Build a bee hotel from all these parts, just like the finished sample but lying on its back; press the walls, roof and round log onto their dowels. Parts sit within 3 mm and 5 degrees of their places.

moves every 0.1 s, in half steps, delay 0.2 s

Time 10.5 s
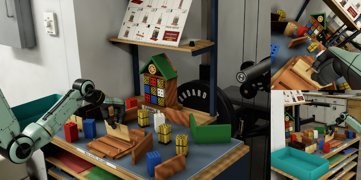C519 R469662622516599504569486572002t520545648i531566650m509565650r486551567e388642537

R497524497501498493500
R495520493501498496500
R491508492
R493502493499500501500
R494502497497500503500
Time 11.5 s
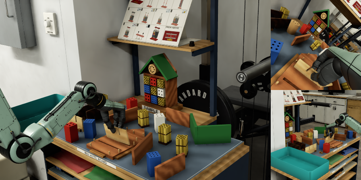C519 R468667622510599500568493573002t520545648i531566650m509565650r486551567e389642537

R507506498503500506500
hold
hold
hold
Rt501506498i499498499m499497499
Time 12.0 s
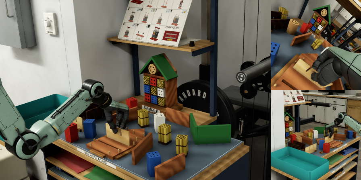C519 R470668623503600501568497573002t520545648i531565650m509565650r486551567e393640541

Rt500499500i500499500m500499500
Ri500501500m500501500
hold
Rt500499500i500502500m500502500
hold
Rt500495500i500505500m500505500r500500501
Rt500492500i500509500m500510500r500498506
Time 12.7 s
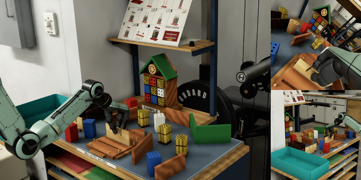C519 R470668623503600501568497573005t520543649i531567650m508567650r486551567e393640541

Rr500499506
Rt500497500r500499506
Ri500502500r500499506
Rr500499506
R500492500
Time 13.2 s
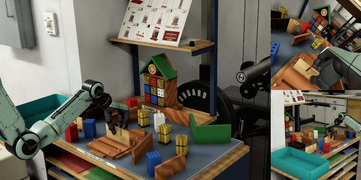C519 R470668623503600501568497573023t519535649i531576650m508577650r486550573e393640540

R500476500
R489458512
R466446531499500501500
R440456553
R419482570499502501500
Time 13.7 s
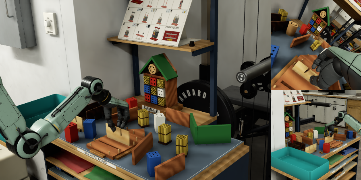C519 R469662625503600501568497573023t520535649i531577650m508577650r486549579e394639544

R410500580500502503500
R409506582
R409506582
R409506582500500503500
R409504582
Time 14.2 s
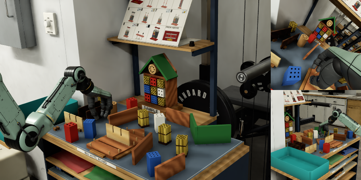C519 R448658643502600500569499572023t520535649i531577650m508577650r486549579e389638551

R407504580
R413506577501500501500
R421510571
R437512554
R459514533501500501500
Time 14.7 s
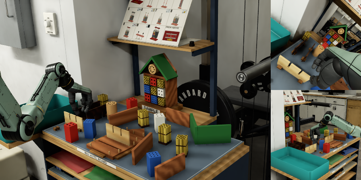C519 R422660666501600500570500572023t520535649i531577650m508577650r486549579e382634564

R481510518
R495504506
hold
hold
R500520497t500503500i500496500m500496500
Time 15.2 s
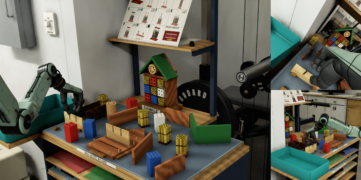C519 R412663674500600500570500572023t520535649i531577650m508577650r486549579e379631569

R500538497t500505500i500495500m500494500
R500534497i500495500
R501518499t500504500i500495500m500494500
R500506500500502500500t500504500i500495500m500494500
R500502500t500504500i500495500m500494500
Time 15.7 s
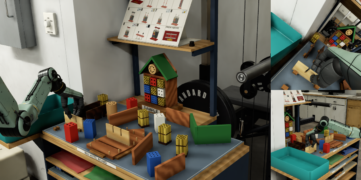C519 R412669674500600500570500572014t520539649i531572650m508572650r486549579e379632567

Rt500504500i500494500m500494500
Rt500502500i500494500m500498500
Rt500502499i499499499m499498498
Rt500508497i499498498m499496497r500500499
Rt501513496i499497498m499494497r500500496
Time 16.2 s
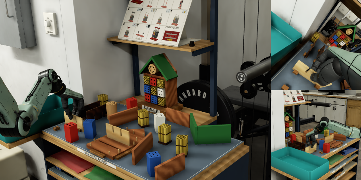C519 R412670674500600500570500571004t520543649i531565651m509565651r486549579e379632567

Rt501513496i499495498
Rr500500497
Rm500493497r500500497
R500496500r500500497
R500484500r500501497
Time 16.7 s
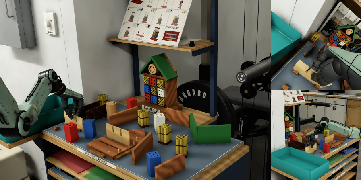C519 R412670674500600500570500571002t520545648i531565650m508565650r486549575e379632567

R501466499r500501497
R505438494
R512416484r500501497
R525412466500498497500
R539422449498500496500
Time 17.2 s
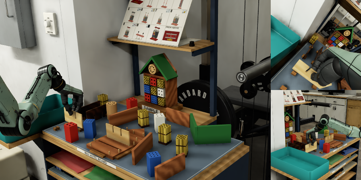C519 R413662673500600500570500571002t520545648i531565650m509565650r486550571e379632568

R552450431498500496500m499494497r500501498
R563478419500500494500
R567492412501500493500
R567496409500500494500
R568498411500500494500
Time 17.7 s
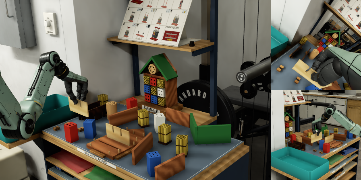C519 R425645658504600501570496572002t520545648i531565650m508565650r486551567e383634563

R567498412501500493500
R566500414501500493500
R566506414500502494500
R562524418500502494500
R558544425501500493500
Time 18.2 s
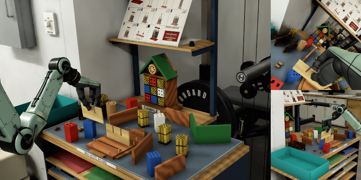C519 R444644634510599503569490572002t520545648i531565650m508565650r486552567e386640546

R547556437500500494500
R536562452498500496500
R523550469
R511534485500502497500
R504516496
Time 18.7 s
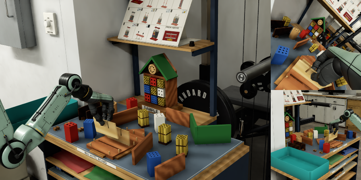C519 R458656615515599504569487572002t520545648i531565650m508565650r486552567e382644531

hold
hold
R499516499500496497500
R496530499501494496500
R494522497501496496500
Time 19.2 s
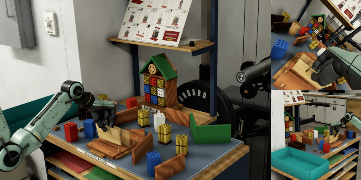C519 R460661613516599504569486571002t520545648i531565650m508565650r486552567e380644529

R493506493
R493502493500500500500
R497502497497500503500
R503502506493500510500
R509504511494500516500
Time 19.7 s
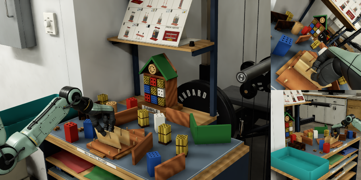C519 R458665611518598504566485573002t520544648i531565650m508565650r486552567e377645526

R513506512495500517500
R515506511496500516500
R512504505499500513500
R508506497502500507500
hold
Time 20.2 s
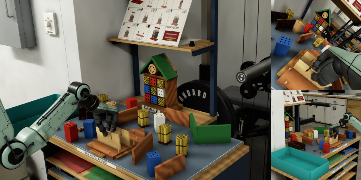C519 R460667614506600500568496574002t520545648i531565650m508565650r486552567e384643532

hold
R500502500
hold
Rt500509497i499496499m500496498
Rt500503499i500499499m500499499
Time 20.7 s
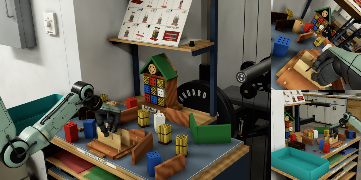C519 R461667613502600501568498574002t520545648i531565650m508565650r486552567e386643533

Rt500499500i500501500m500501500
hold
Rt500499500i500501500m500501500
Rt500499500i500501500m500501500
Rt500497500i500503500m500503500
Rt500493500i500507500m500508500r500499504
Rt500492500i500509500m500510500r500499506
Rt500495500r500499506
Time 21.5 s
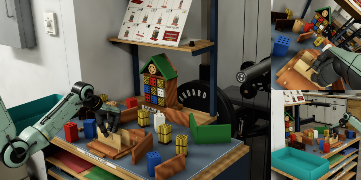C519 R461667613502600500568498574007t519542648i531568650m508567650r486552567e385643533

Rr500499507
Rr500499506
R500498500r500498505
R500486500
R497470503
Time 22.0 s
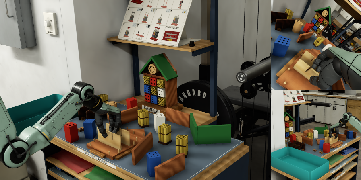C519 R461667613502600500568498574023t519535648i531577650m508577650r486550577e385643533

R487450518
R475442536
R459458557
R445482575
R442494577
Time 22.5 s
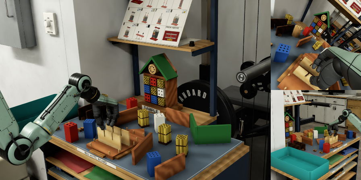C519 R458657617503600501568498574024t519535648i531577650m508577650r486548579e388642537

R448498569
R464498548
R479498529
R491498513
hold
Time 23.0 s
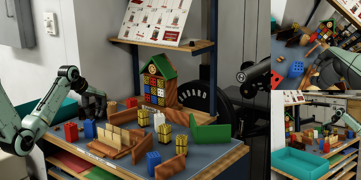C519 R444655636503600500568498574024t519535648i531577650m508577650r486548579e387640547

hold
R499498499
R500490500e500490497
R500478500e500478497
R500466500e499466499
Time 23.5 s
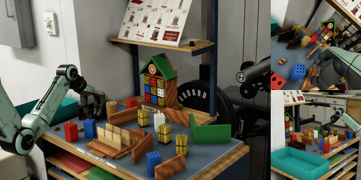C519 R443654637502600500568498574024t519535648i531577650m508577650r486548579e387640547

R500458500e500460500
R500450500e501458501
R500450500e503458503
R500456500e501460501
R501460499e500460500
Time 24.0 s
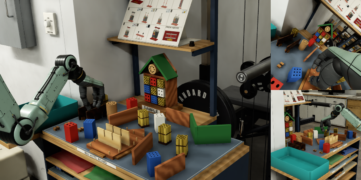C519 R443643638503600501568498574024t519535648i531577650m508577650r486548579e387630547

R501460499e500460500
R500462500e499460499
R500462500e499460499
R499460499e499460499
R500458500e500460500
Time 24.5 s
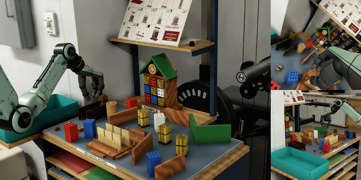C519 R443631637502600501568498574024t519535648i531577650m508577650r486548579e387619548

R500460500e500460500
R500462500e499460499
R500460500e499460499
R500460500e500460500
R500460500e500460500
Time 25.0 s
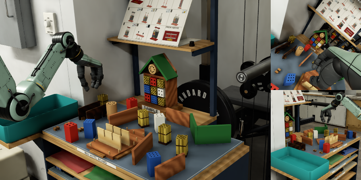C519 R443620637502600501568498574024t519535648i531577650m508577650r486548579e387607547

R500460500e499460499
R500462500e500460497
R500470500e497462494
R500482500e497474494
hold
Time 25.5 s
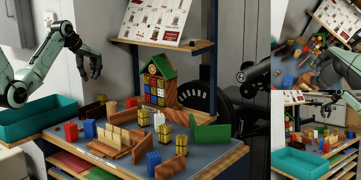C519 R443609637502600501568498574024t519535648i531577650m508577650r486548579e387596547

hold
R500498500
hold
hold
hold
B506500503
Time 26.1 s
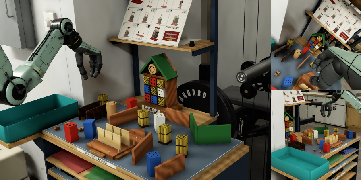C519 R443608637502600500568498574024t519535648i531577650m508577650r486548579e387593547

B517500507
B529500511
B539501516
B547501520
B552501520
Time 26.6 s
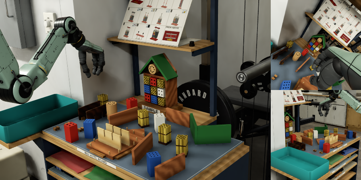C519 R447607645503600501566497575024t519535648i531577650m508577650r486548579e392593551

B554501520
B553501521
B549501520
B542501517
B534500513
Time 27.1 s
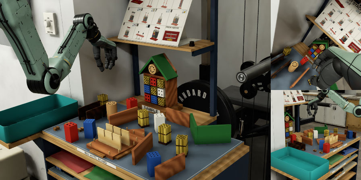C519 R460608672502600501559498581024t519535648i531577650m508577650r486548579e414593576

B523500508
B511500505
hold
hold
hold
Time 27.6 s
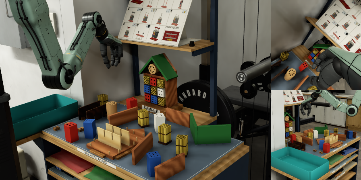C519 R464608682502600501556498583024t519535648i531577650m508577650r486548579e421593584

hold
hold
hold
hold
R493510502500490500500
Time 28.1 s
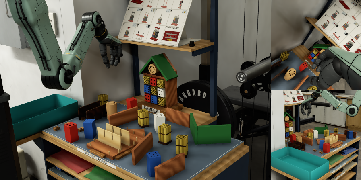C519 R464608681502600501556498583024t519535648i531577650m508577650r486548579e421593584

R486528509500478500500
R478554518500462500500
R469574525499446501500
R463586528500438503500
R462588530501432501500
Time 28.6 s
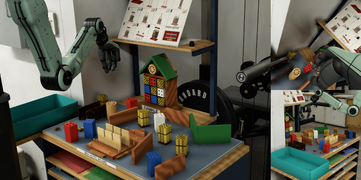C519 R460616684502600500536499593024t519535648i531577650m508577650r486548579e420593582

R460588529501432501500
R462586530501436501500
R464580527500440503500
R467572524500446503500
R471566522501450501500
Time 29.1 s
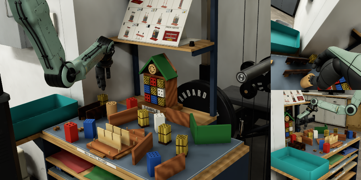C519 R449641692501600500474500597024t519535648i531577650m508577650r486548579e424591585

R474558520501458501500
R477550517500464500500
R481548515500466500500
R486542512501474501500
R490532507501484501500
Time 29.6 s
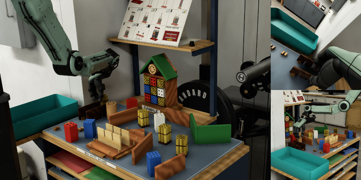C519 R441659698500600500434501575024t519535648i531577650m508577650r486548579e430582603

R494516503500492500500
R497502500
hold
hold
R501524501t500501500i500499500m500498500
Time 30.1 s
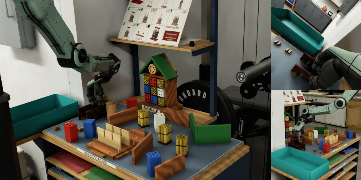C519 R439664699500600500428500570024t519535648i531577650m508577650r486548579e432579607

R501544501t500505500i500496500m500495500
R500536500m500495500
R500518500t500504500i500496500m500495500
R500506500501500499500t500504500i500496500m500495500
Ri500496500m500495500
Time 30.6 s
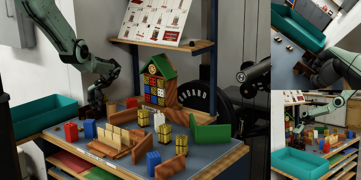C519 R439671699500600499428500570015t520539648i531573650m508573650r486548579e434576611

Rt500504500i500496500m500495500
Rt500504500i500496500m500495500
Rt500504500i500495500m500495500
Rt500499500i500495500m500500499
Ri500495500m500500499
